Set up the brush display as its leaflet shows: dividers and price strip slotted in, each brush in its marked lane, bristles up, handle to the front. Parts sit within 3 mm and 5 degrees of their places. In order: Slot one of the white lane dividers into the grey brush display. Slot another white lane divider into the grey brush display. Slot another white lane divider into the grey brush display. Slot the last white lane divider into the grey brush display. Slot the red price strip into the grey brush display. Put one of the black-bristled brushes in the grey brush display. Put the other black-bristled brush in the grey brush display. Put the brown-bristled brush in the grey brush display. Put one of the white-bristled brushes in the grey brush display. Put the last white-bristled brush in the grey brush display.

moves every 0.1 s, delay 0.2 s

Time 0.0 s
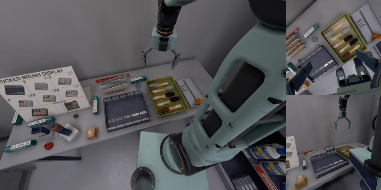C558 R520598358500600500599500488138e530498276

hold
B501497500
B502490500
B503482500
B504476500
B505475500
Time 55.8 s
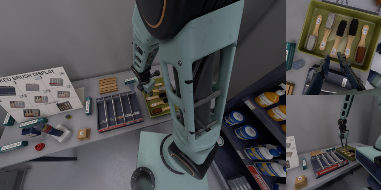C558 R509647348518597516566500425028e507506290

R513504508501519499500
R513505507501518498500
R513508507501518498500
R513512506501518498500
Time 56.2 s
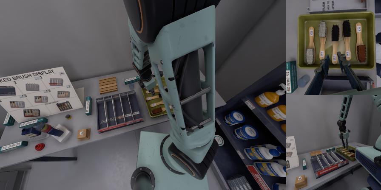C558 R515649352524596511542500409028e503510294

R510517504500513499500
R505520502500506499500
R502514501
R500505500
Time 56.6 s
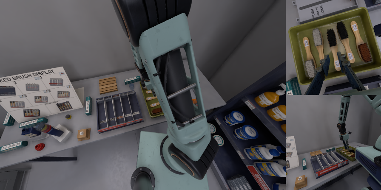C558 R519656354528596506523500403028e498516301

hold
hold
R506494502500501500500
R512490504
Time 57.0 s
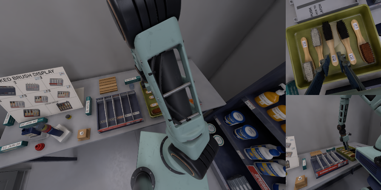C558 R519657354528596507523500403028e497516302

R514499505500501501500
R513511504
R507511502
R502504500
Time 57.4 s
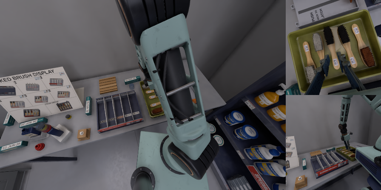C558 R524657355528596506522500402028e500516304

hold
R500500500
R500502500
R501508500500500499500
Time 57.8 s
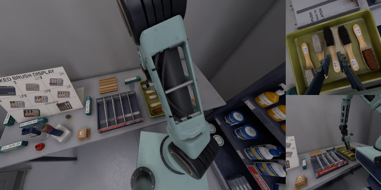C558 R525658355528596506522500402028e500517305

R501515500
R501517501
R500513500
R500507499
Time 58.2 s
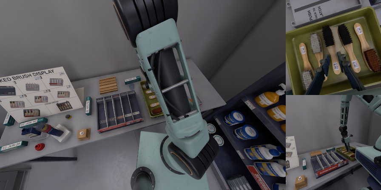C558 R525664356529596506522500402028e497521308

hold
hold
R500500500500500500486
hold
hold
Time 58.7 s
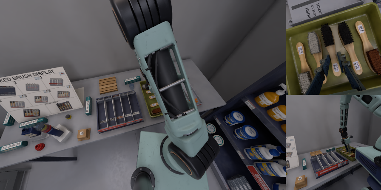C558 R525665355529596506522500402028e497522309

hold
hold
hold
R500485501
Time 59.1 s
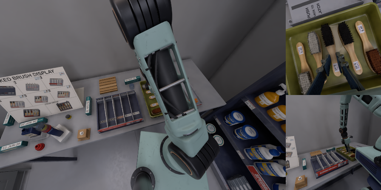C558 R525665355529596506522500402020e497522309

R500470500
R497465498500498500500
R491467496500495500500
R479474491500490500500
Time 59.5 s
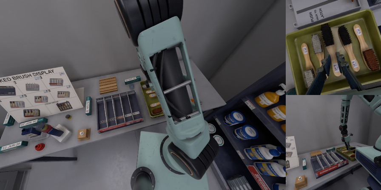C558 R524655355528596507523500403020e500515302

R467481486500485501500
R462487482499482501500
R461490482498481501500
R461493483499481502500
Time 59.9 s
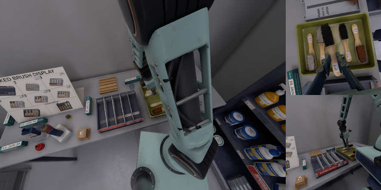C558 R512646350525596512543501410020e502508290

R461494483499481502500
R461495482498481501500
R461495482498481501500
R461495483498481502500
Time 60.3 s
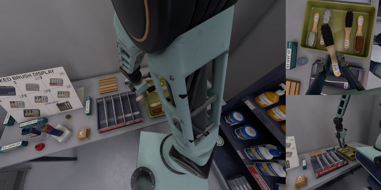C558 R495643342519597517567500426020e503505282

R461495482498481502500
R462496483499481502500
R462497482499481501500
R461497482498481501500
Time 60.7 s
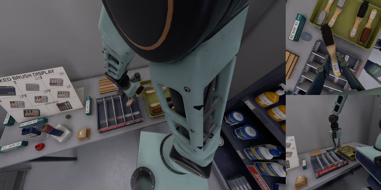C558 R478641335512597520585500448020e503504278

R461498482498482501500
R461498482498482501500
R461498482498481501500
R461499482498481501500
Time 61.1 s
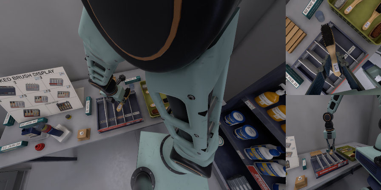C558 R461640327505598520597500474020e500505277

R461499482498481501500
R461501482498481500500
R462503482498481500500
R464507484498482501500
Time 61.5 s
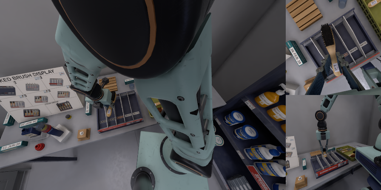C558 R444640320500598518600500503020e496507277

R470511486498485501500
R481517491499491500500
R492519496500496500500
R498513499
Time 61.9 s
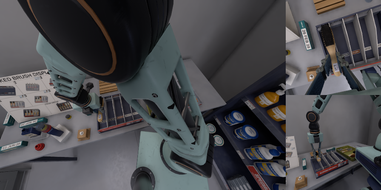C558 R431645314497599515597499524020e488512280

R500504500
R500500500
hold
R500502500
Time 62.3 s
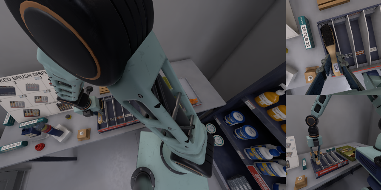C558 R430648313496599515597500525020e486513280

R500510499
R499519499499500501500
R499520499
R500516499
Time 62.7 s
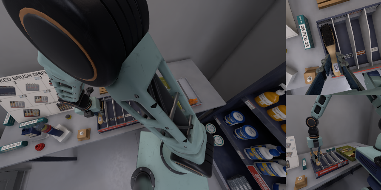C558 R430653313496599515597500525020e484515281

R500513499
R500511500500500500510
R500507501
R500501500500500500506
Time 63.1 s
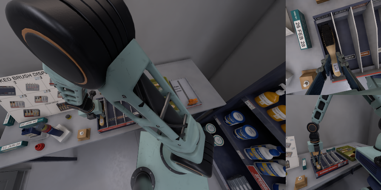C558 R430659313495599514597501525022e480518283

R501495500
R501491500
R500493500
R500497500
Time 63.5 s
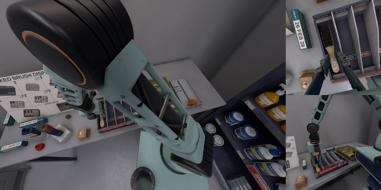C558 R430657313495599514597501525028e481517282

hold
hold
R497504504496500499484
R494508507492500497500
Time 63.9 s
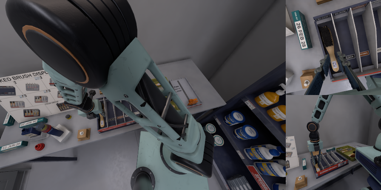C558 R430657313495599514597501525028e481517282

R494509509490500497500
R495507507491500498500
R498504504494500499500
hold
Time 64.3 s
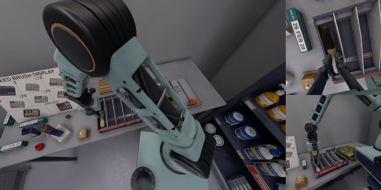C558 R428660316499600502597500525012e480523293

hold
R500500500500500500488
hold
hold
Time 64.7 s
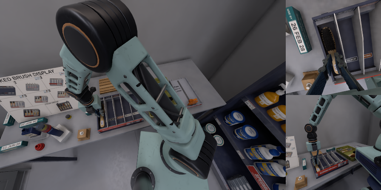C558 R428660317500600499597500525010e481524295

hold
hold
R500504500
R500507500
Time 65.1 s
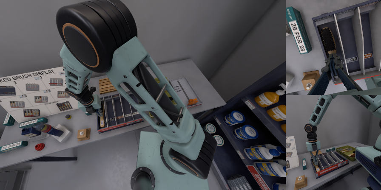C558 R428660317500600499597500525000e481524295

R499509500
R500508500
R502505500
R504502501
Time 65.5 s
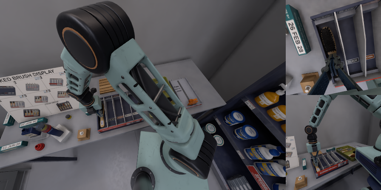C558 R428663317500600499597500525000e479525296

R506502502
R505502502
R503497501
R502492500
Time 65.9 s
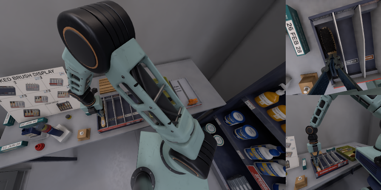C558 R429663317499600500597501525000e480525296

R501489500
R501490500
R500494500
hold
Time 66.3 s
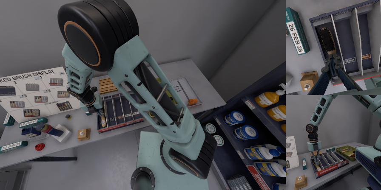C558 R430660317500600499597501525000e482523295

hold
R500500500
R500497500
R500486500
R501474500
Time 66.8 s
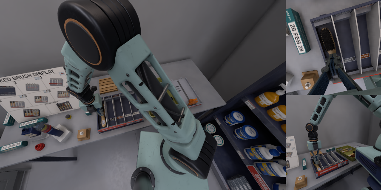C558 R430659317500600499597500525000e482522295

R506470501501502500500
R514474503501506500528
R525481507502511500500
R535488509503515500500
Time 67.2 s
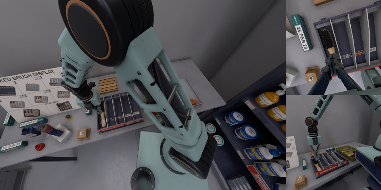C558 R432647318499600501598501521000e489515291

R539494510503518500500
R539497510503518500500
R539498510504518499500
R540499510504518499500
